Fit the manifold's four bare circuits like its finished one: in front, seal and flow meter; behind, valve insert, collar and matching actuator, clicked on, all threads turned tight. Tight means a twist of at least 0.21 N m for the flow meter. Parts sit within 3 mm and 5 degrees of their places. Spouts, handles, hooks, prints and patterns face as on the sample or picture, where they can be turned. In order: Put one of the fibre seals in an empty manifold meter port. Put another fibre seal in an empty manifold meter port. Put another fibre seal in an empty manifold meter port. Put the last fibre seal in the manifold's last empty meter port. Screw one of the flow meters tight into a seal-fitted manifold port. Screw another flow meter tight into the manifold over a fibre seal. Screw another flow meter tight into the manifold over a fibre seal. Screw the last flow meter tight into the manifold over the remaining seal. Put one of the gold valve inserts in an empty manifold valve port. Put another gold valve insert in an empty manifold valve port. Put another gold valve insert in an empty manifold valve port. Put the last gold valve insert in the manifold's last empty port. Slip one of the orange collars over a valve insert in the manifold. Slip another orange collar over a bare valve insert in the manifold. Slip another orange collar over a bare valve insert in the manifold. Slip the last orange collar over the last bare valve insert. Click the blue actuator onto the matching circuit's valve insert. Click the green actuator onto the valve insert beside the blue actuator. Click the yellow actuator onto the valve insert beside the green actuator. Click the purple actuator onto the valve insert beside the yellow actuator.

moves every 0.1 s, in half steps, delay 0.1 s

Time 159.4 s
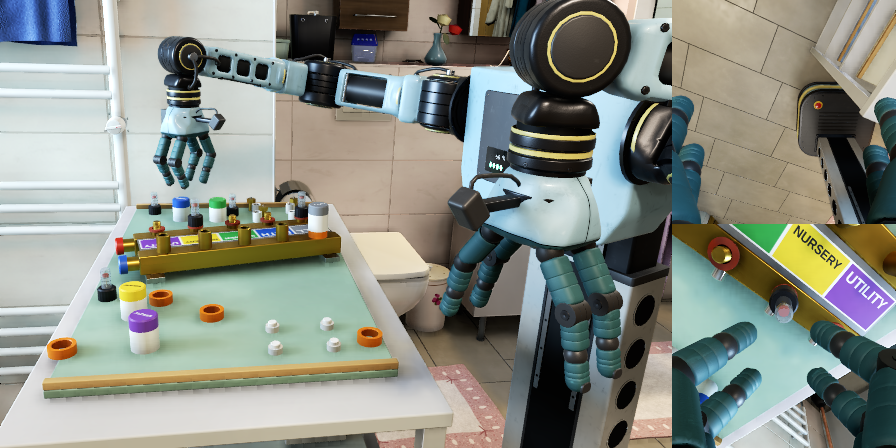C518 R434570523500600500450500414033t518475631i519525631m481524631r481476631e496529566 L542559359500600500446500584112t519566631i519434631m481434631r481566631e618514362

hold
hold
hold
R502500501
R502502501
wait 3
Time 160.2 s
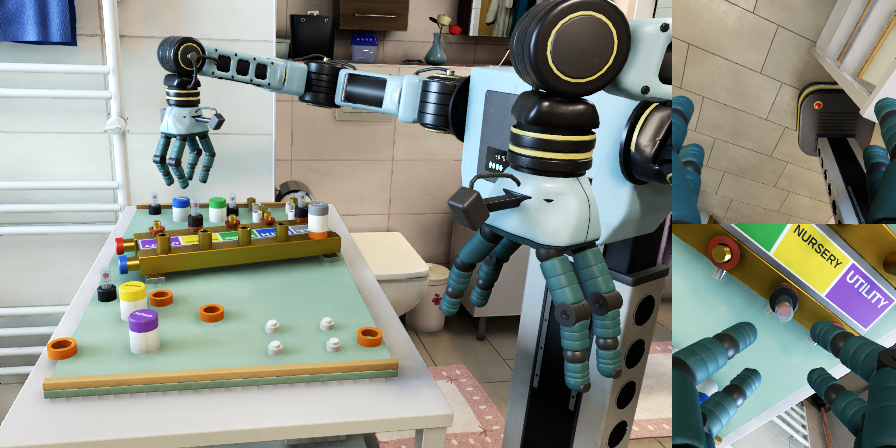C518 R433570523500600500450500414033t518475631i519525631m481525631r481475631e496529566 L542558359500600500446500584112t519566631i519434631m481434631r481566631e618514362

hold
B497495502
B492485507
B486474513
B480464517
B476456520
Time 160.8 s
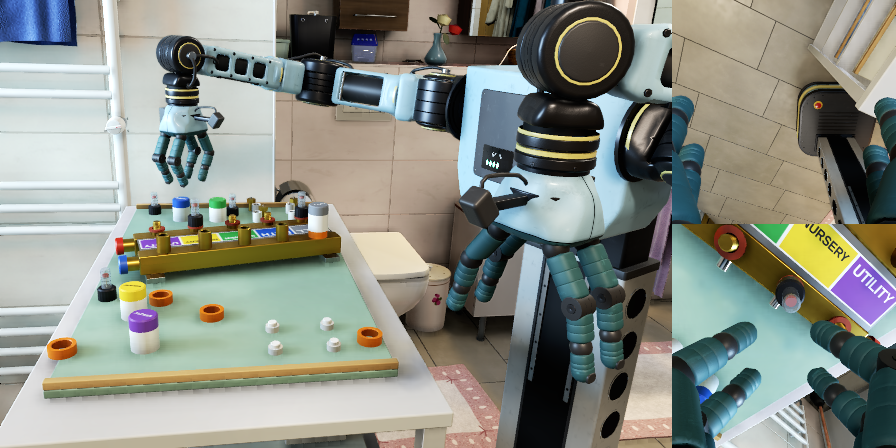C518 R432570526500600500452500412033t518475631i519525631m481525631r481475631e494529570 L545559365500600501444499583112t519566631i519434631m481434631r481566631e620514369

R501500505 B473450523
B471446526
B470444527
B470444526
B471447525
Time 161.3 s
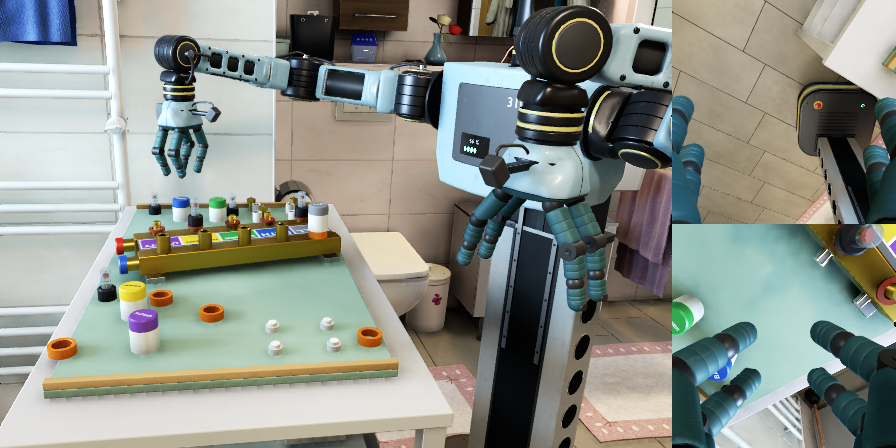C518 R426570544500600500460500408033t518475631i519525631m481525631r481475631e484529591 L553558394500600500437500577112t519566631i519434631m481434631r481566631e628514403

B474451523
B477458520
B482466516
B487476512
B492486507
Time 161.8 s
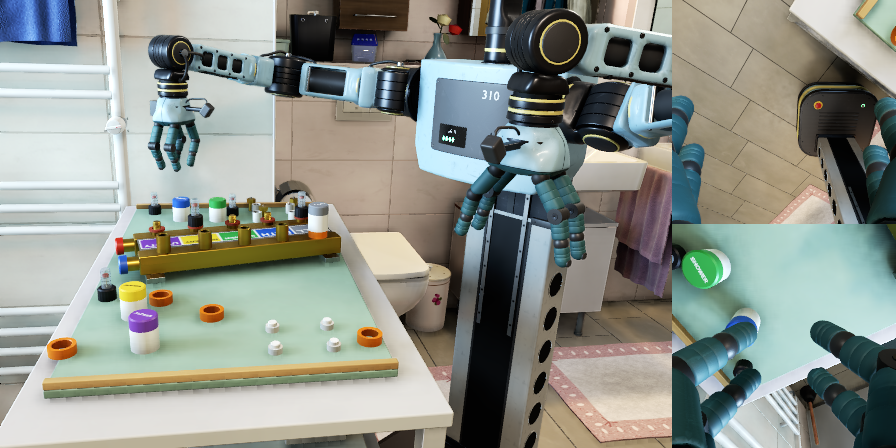C518 R419571557500600499468500405033t518475631i519525631m481525631r481475631e473529610 L558558418500600500431500572112t519566631i519434631m481434631r481566631e632514433

hold
hold
hold
hold
hold
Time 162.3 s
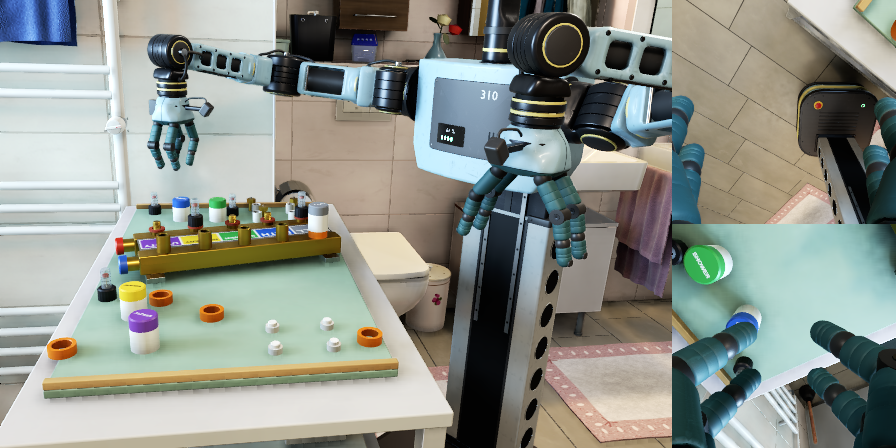C518 R419570557500600500468500405033t518475631i519525631m481525631r481475631e472529612 L559559419500600500430500572112t519566631i519434631m481434631r481566631e632514438

hold
hold
hold
R495504509500490500500t500503500i500497500m500497500r500503500
R485510521500478500500t500504500i500495500m500495500r500504500
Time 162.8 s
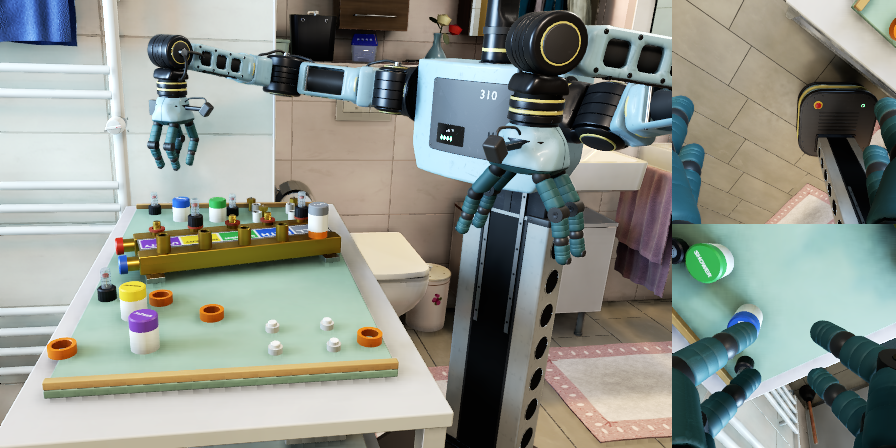C518 R419570558500600500469500405033t518475631i519525631m481525631r481475631e472529612 L558559419500600500430500572112t519566631i519434631m481434631r481566631e632514438

R475520534500454500500t500501500i500499500m500499500r500502500
R468524542500432500500t500510497i500485495m500485495r500516495
R468526542502416501500t500501500i500499500m500499500r500501500
R472524539502408501500t500510497i500485495m500485495r500515495
R475520534501404503500t500497502i500505502m500505502r500495502
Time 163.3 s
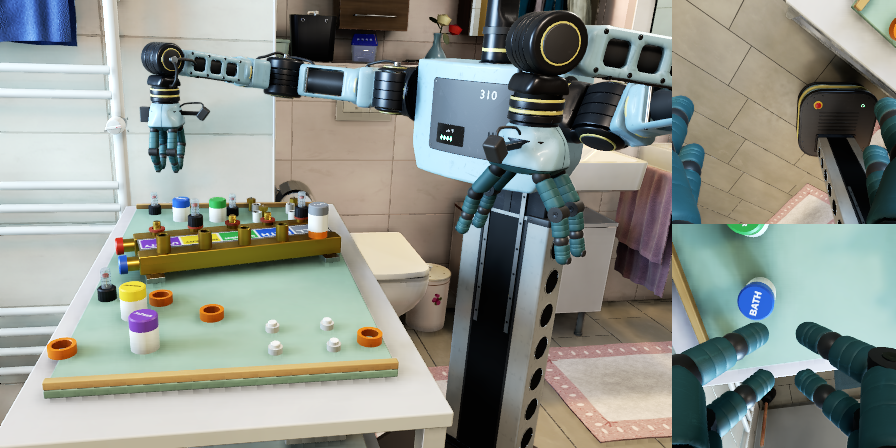C518 R413575565501600500509500400017t518482630i519516629m481516629r481485629e472530613 L558558419500600500430500572112t519566631i519434631m481434631r481566631e632514438

R478516529499404502500
R481516528499404502500
R482516526500402500500
R482516526502402501500
R480516525502404501500
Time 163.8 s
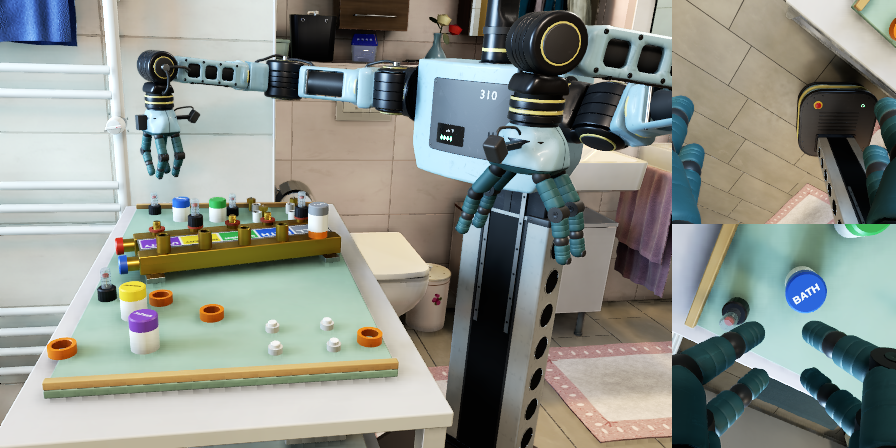C518 R408579571500600500571500430023t518480631i519520631m481520631r481481631e472531613 L558558419500600500430500572112t519566631i519434631m481434631r481566631e632514438

R480520525499404502500r500499500
R478522529500404500500
R475528534500408500500
R473532537501414503500
R475536534501432503500
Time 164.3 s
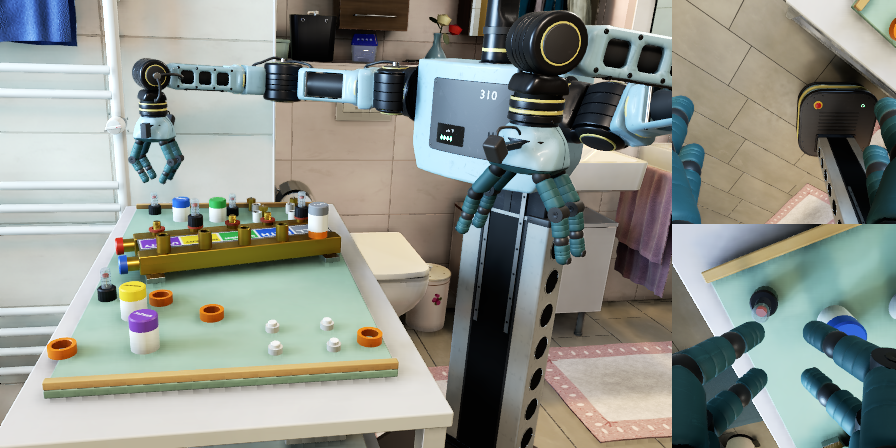C518 R403584577501600500600499490024t518480631i519520631m481520631r481480631e471532612 L558558419500600500430500572112t519566631i519434631m481434631r481566631e632514438

R482532526501450503500
R490522517500472500500
R498510508500486500500
hold
hold
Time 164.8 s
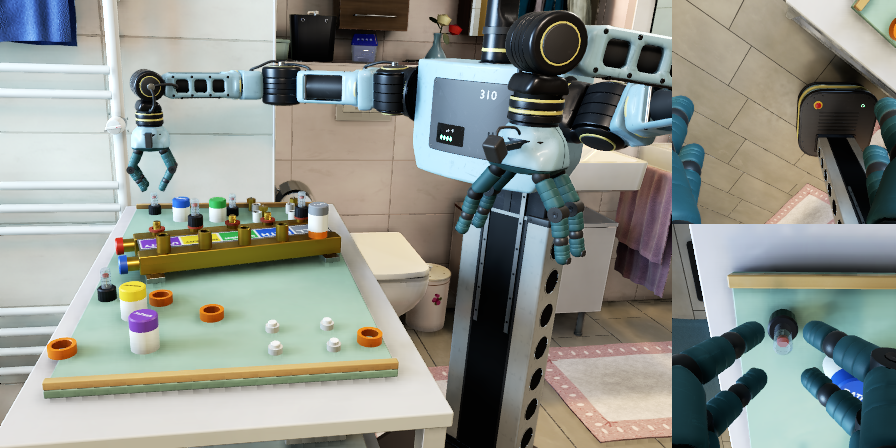C518 R400590581501600500598499519024t518480631i519520631m481520631r481480631e471534610 L558558419500600500430500572112t519566631i519434631m481434631r481566631e632514438

hold
R503508499499492502500
R501522498499486502500
R501540498500486500500
R503552499
R503552499e500506493
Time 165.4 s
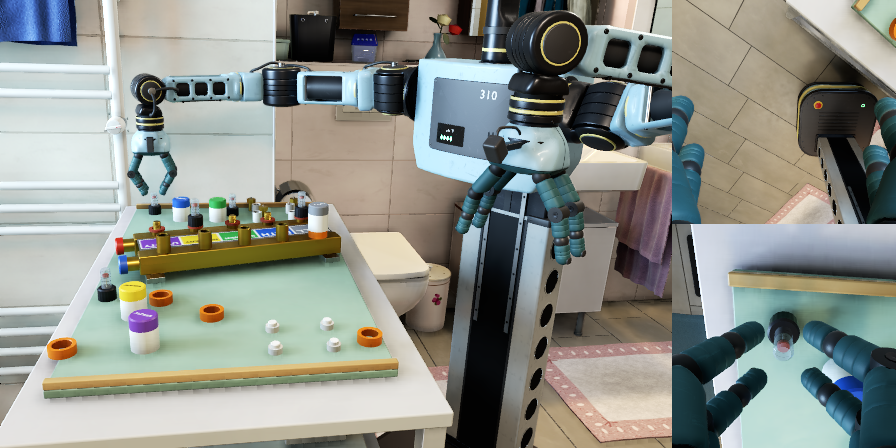C518 R400593581500600500597500525024t518480631i519520631m481520631r481480631e471535610 L558558419500600500430500572112t519566631i519434631m481434631r481566631e632514438

R502544501e501506494
R502532501
R502524501
R504516500
R503508499
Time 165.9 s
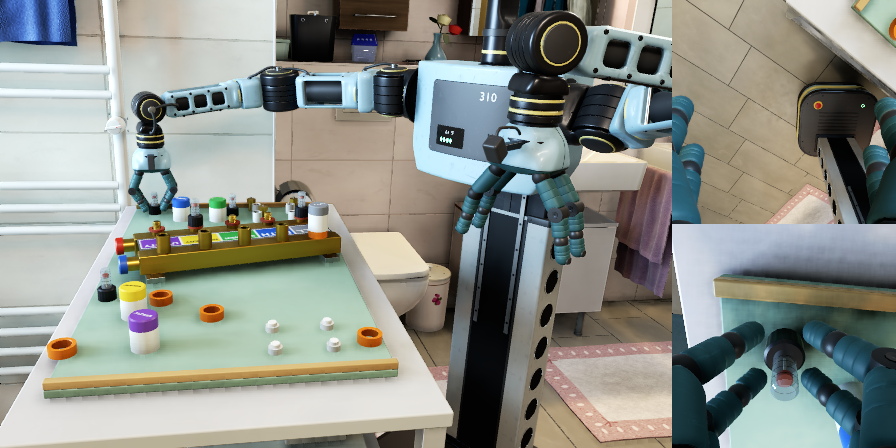C518 R399602581500600500597500526024t518480631i519520631m481520631r481480631e470537609 L558558419500600500430500572112t519566631i519434631m481434631r481566631e632514438

hold
hold
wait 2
Rt500506500i500495500m500495500r500505500
hold
Rt500506500r500505500
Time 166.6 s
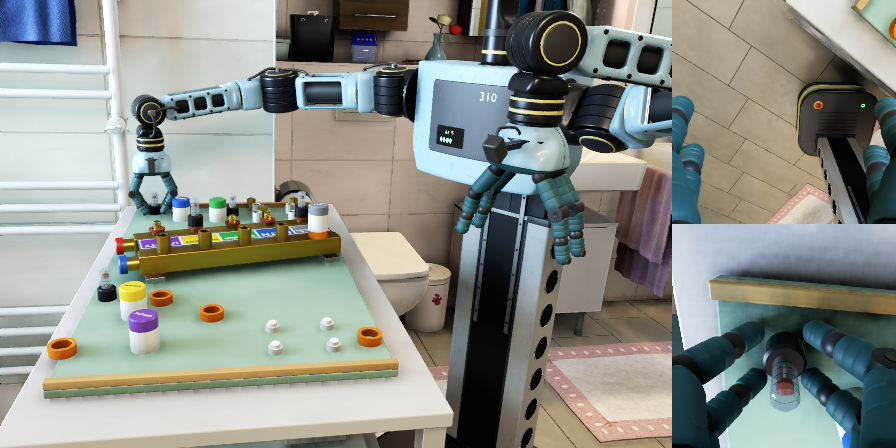C518 R399603581500600500596500526022t518481631i519519631m481519631r481481631e470537609 L558558419500600500430500572112t519566631i519434631m481434631r481566631e632514438

Rt500506500i500495500m500495500r500505500
Rt500506500i500495500m500495500r500505500
Rt500506500m500495500r500505500
Rt500506500i500495500m500495500r500505500
R504496500t500505499i500495500m500495500r500505500
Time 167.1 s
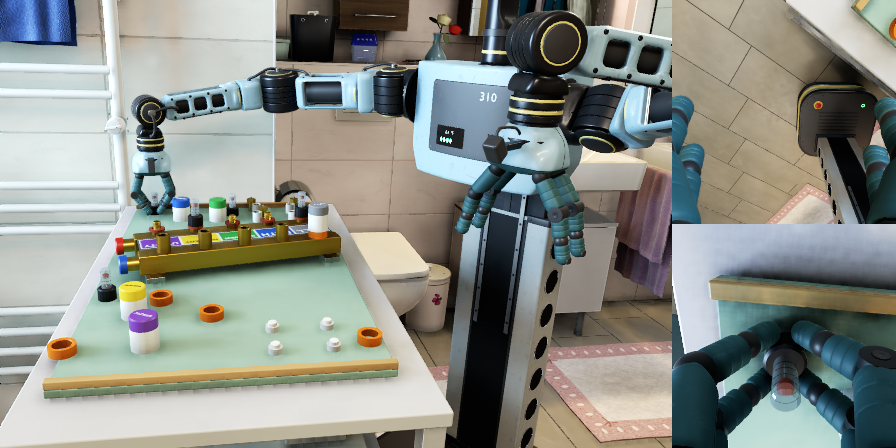C518 R399603581500600500596500526005t518491632i519512631m481512631r481488631e470537609 L558558419500600500430500572112t519566631i519434631m481434631r481566631e632514438

R504484500502494501500t500501499i500495500m500501500r500505500
R507466497502486501500i500495500m500501500r500499500
R516440489499468502500t500503499i500497499m500496499r500503499
R529422475500448500500t500508497i500491495m500487495r500510495
R543418463500428500500t500513494i500484491m500481491r500518491
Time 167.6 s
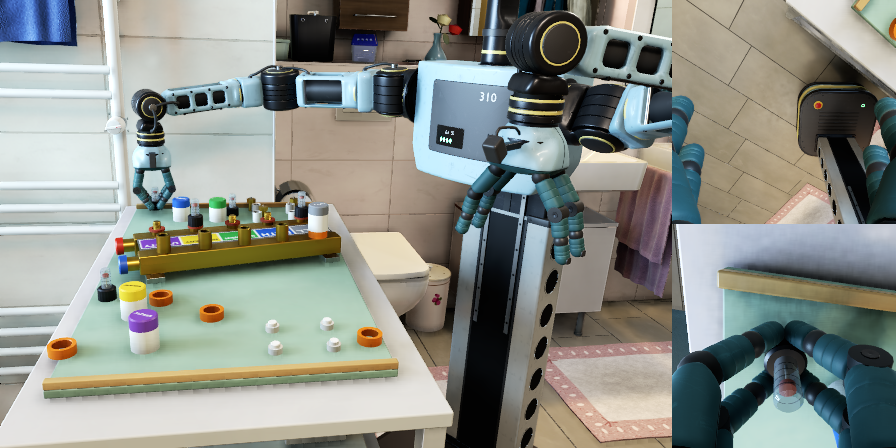C518 R400599580500600500594500534000t518493631i519508632m481511631r481491631e471536610 L558558419500600500430500572112t519566631i519434631m481434631r481566631e632514438

R552424452500412500500t500513493i500482490m500481490r500519490
R554438448500404500500r500516491
R553450450501400498500t499509495m500485492r500515492
R548462454501398498500
R546470458501398498500
